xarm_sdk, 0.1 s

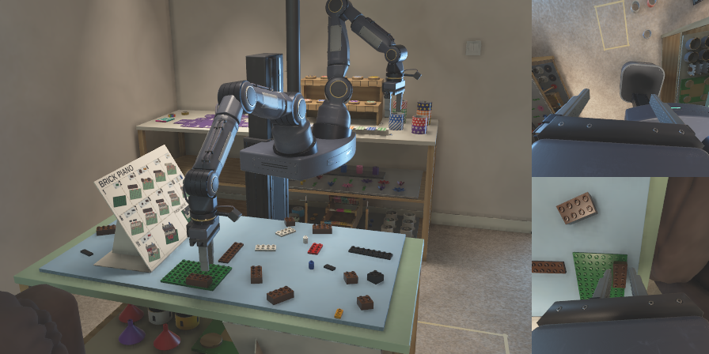R 162 -780 85, 0 0 -100, 37 -93 0, 31. L 271 264 317, 0 0 -100, 0 -100 0, 110. Base. Camera 986 -1705 719, -53 79 -31, 83 55 -3
right.set_servo_cartesian([162.3, -779.9, 85.4, -180.0, -0.2, 21.5])
right.set_gripper_position(236)
left.set_servo_cartesian([270.9, 263.8, 317.3, -180.0, 0.1, 0.0])
left.set_gripper_position(850)
base.move(0.0, 0.0, 0.0)

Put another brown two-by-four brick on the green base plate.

right.set_servo_cartesian([217.1, -767.3, 97.7, -179.9, -0.2, 33.6])
left.set_servo_cartesian([271.3, 263.6, 317.2, -180.1, 0.1, 0.0])
base.move(0.1, 0.0, 0.0)
